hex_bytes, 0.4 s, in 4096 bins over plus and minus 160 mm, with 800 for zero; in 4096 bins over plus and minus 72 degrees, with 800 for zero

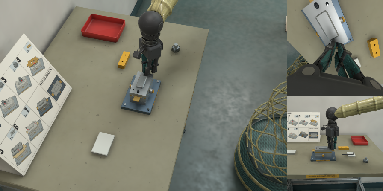R 26 1034 1023, 0 100 1, -49 -1 87, 9. Camera 1132, 0 76 65, 100 0 0

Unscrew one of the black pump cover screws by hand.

8428B7805804809341FFF
